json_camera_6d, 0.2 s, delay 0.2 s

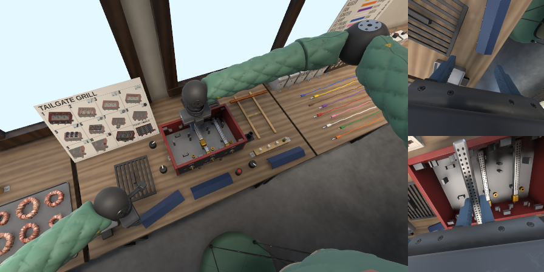R -36 -40 815, -4 47 88, 91 -34 22, 17. L -262 281 715, -4 47 88, 60 72 -35, 80. Base. Camera 905, 4 -47 -88
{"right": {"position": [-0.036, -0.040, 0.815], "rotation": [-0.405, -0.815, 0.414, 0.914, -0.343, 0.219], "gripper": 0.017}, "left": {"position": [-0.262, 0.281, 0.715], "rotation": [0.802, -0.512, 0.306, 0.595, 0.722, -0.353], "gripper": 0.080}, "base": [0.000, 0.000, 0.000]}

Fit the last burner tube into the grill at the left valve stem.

{"right": {"position": [-0.095, 0.006, 0.826], "rotation": [-0.407, -0.816, 0.411, 0.913, -0.343, 0.222], "gripper": 0.000}, "left": {"position": [-0.263, 0.281, 0.715], "rotation": [0.802, -0.512, 0.306, 0.596, 0.722, -0.352], "gripper": 0.080}, "base": [0.000, 0.000, 0.000]}
